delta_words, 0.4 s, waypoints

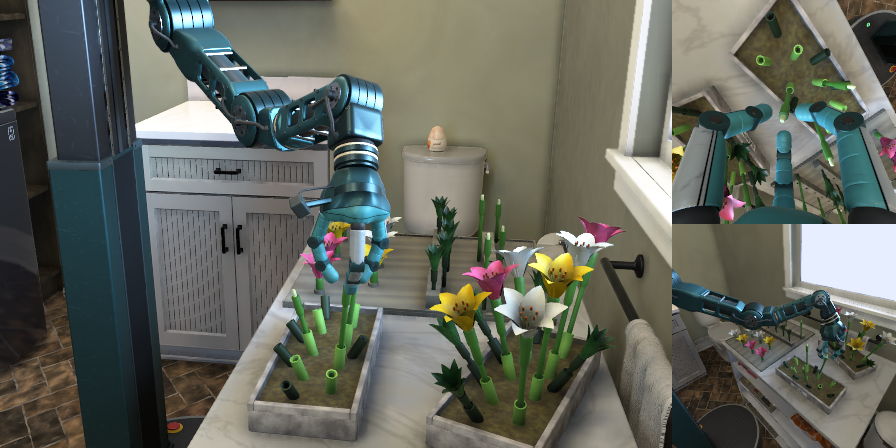R 16 392 939, -7 100 5, -12 -6 99, 31, tips 0 -24 152, 20 12 153, -20 12 153. Base. Camera 585, 0 32 95, 100 0 0

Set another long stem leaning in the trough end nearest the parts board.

R right 3 up 16 near 4 open 1t500500500i500500499m500500499
